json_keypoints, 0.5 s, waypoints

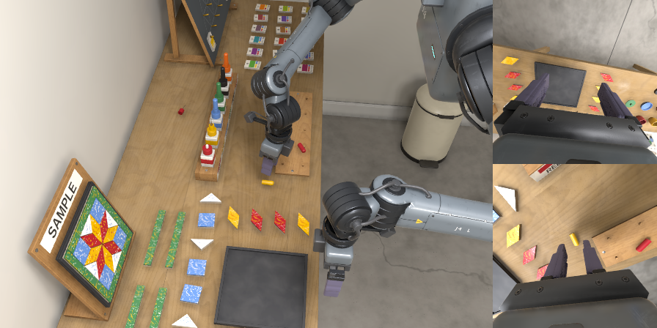R 375 -95 79, 12 -3 -99, -31 -95 -1, 33. L 220 290 209, 0 0 -100, 0 100 0, 94. Base. Camera 335 842 1119, 7 -67 -74, -99 -11 0
{"right": {"points": [359.9, -91.2, 198.0, 382.9, -70.2, 79.2, 366.5, -120.1, 78.8]}, "left": {"points": [220.2, 290.1, 328.7, 220.1, 347.1, 208.7, 220.1, 233.1, 208.7]}, "base": [0.0, 0.0, 0.000]}

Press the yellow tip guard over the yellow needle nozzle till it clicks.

{"right": {"points": [348.2, -91.4, 158.1, 375.5, -67.1, 40.8, 371.2, -119.5, 40.8]}, "left": {"points": [220.3, 290.0, 328.7, 220.3, 347.0, 208.7, 220.3, 233.0, 208.7]}, "base": [0.1, 0.0, 0.000]}
